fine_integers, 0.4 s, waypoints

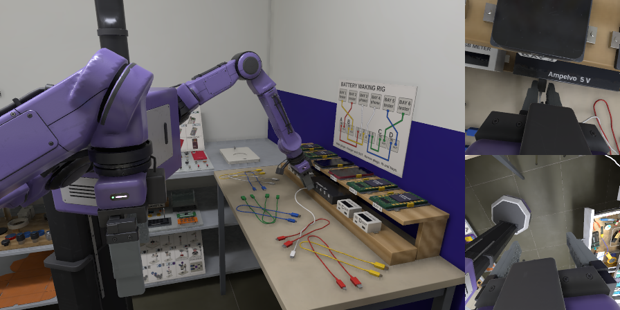R 279 -360 315, 0 0 -100, 42 -91 0, 94. L 523 521 67, 40 20 -89, 44 -90 0, 20. Base. Camera 479 -655 556, -22 93 -30, 97 22 -1
27905,-36014,31471,-30662,-6770,-25,9400,52302,52128,6718,-28779,-6733,-6797,1973,0,0,0

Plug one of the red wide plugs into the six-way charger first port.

27928,-36013,31469,-30664,-6770,-23,9400,49816,48915,9980,-29462,-4798,-6952,1973,-2,0,4
